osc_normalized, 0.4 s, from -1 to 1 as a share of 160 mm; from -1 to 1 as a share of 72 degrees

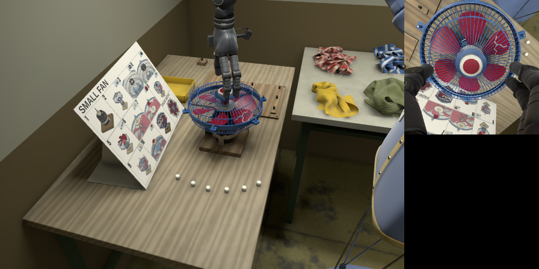R 661 -108 243, -1 2 -100, -60 80 2, 130, tips 0 -78 177, 15 75 178, -15 74 178. Base. Camera 316 779 782, 34 -70 -62, -91 -41 -4

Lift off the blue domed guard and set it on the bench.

[0.003, -0.001, -0.050, 0.000, 0.000, 0.000, -0.35, 0.000, 0.053, 0.001, 0.000, -0.085, 0.001, 0.000, -0.085, 0.001, 0.000, 0.000, 0.000]
